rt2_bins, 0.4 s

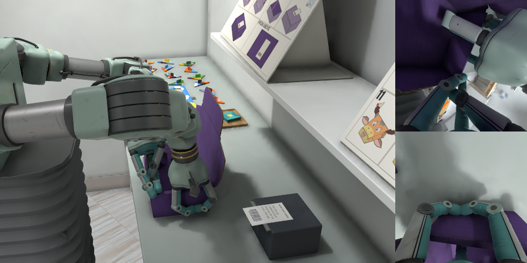R 501 -96 770, 14 -1 -99, -87 47 -13, 5, tips 0 -8 132, 6 2 132, -15 9 132. L 417 -84 836, 19 -68 -71, 79 -32 52, 23, tips 0 -34 129, -6 2 146, -17 -7 156. Base. Camera 388 -908 1386, 13 89 -44, 99 -14 1

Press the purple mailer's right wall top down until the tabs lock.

0 128 128 126 128 128 128 255 128 123 132 133 131 134 122 131 134 128 128 128 128 128 128 173 128 128 128 136 121 127 131 128 127 128 128 128
